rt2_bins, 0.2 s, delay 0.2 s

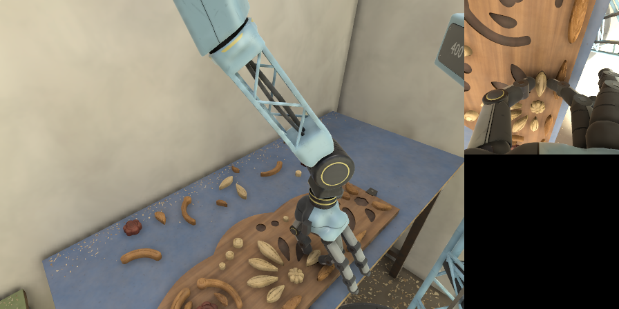R 312 -48 49, -5 3 -100, -83 55 5, 20, tips 0 -24 176, 30 111 168, 0 19 178, -30 111 167. Base. Camera 404 424 661, 19 -80 -56, -98 -21 -4

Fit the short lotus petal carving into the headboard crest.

0 128 128 128 128 128 128 217 128 127 128 128 128 128 128 128 128 128 128 128 128 128 128
